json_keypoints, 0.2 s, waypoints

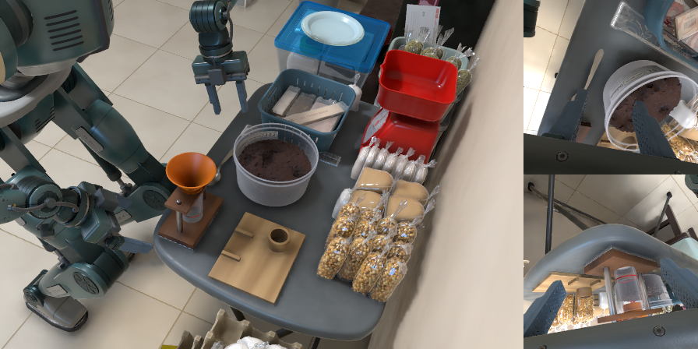R 302 -166 73, 44 55 -71, -79 62 0, 110. L 342 166 142, 31 -6 -95, 93 25 28, 51. Base. Camera 718 -680 897, -22 66 -72, 91 40 9
{"right": {"points": [249.1, -232.3, 157.8, 352.7, -206.0, 73.0, 250.6, -125.8, 72.6]}, "left": {"points": [305.5, 173.1, 255.7, 375.2, 175.5, 151.7, 309.1, 157.4, 131.5]}, "base": [0.0, 0.0, 0.000]}

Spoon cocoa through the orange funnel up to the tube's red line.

{"right": {"points": [249.3, -231.3, 158.5, 352.9, -205.2, 73.6, 250.9, -124.9, 73.1]}, "left": {"points": [293.0, 163.1, 231.4, 363.1, 155.9, 128.9, 301.4, 149.2, 108.1]}, "base": [0.0, -0.1, 0.000]}
